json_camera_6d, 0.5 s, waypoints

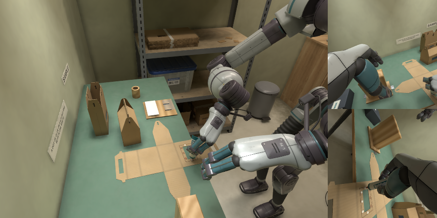R 123 150 787, -46 61 64, -43 48 -76, 14, tips 21 40 153, 30 76 154, 6 73 155. L 156 143 491, -27 55 79, 95 1 32, 90, tips 21 -3 153, 30 -113 155, 6 -113 154. Base. Camera 697, 0 -78 -62
{"right": {"position": [0.123, 0.150, 0.787], "rotation": [0.774, 0.632, -0.044, -0.434, 0.478, -0.764], "gripper": 0.014, "thumb": [0.021, 0.040, 0.153], "index": [0.030, 0.076, 0.154], "middle": [0.006, 0.073, 0.155]}, "left": {"position": [0.156, 0.143, 0.491], "rotation": [-0.161, -0.837, 0.522, 0.948, 0.015, 0.317], "gripper": 0.090, "thumb": [0.021, -0.003, 0.153], "index": [0.030, -0.113, 0.155], "middle": [0.006, -0.113, 0.154]}, "base": [0.000, 0.000, 0.000]}

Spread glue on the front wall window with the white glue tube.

{"right": {"position": [0.108, 0.141, 0.786], "rotation": [0.773, 0.633, -0.044, -0.432, 0.475, -0.766], "gripper": 0.001, "thumb": [0.022, 0.047, 0.151], "index": [0.029, 0.071, 0.153], "middle": [0.006, 0.071, 0.153]}, "left": {"position": [0.157, 0.142, 0.491], "rotation": [-0.161, -0.837, 0.523, 0.948, 0.016, 0.317], "gripper": 0.090, "thumb": [0.021, -0.003, 0.153], "index": [0.030, -0.114, 0.155], "middle": [0.006, -0.113, 0.154]}, "base": [0.000, 0.000, 0.000]}
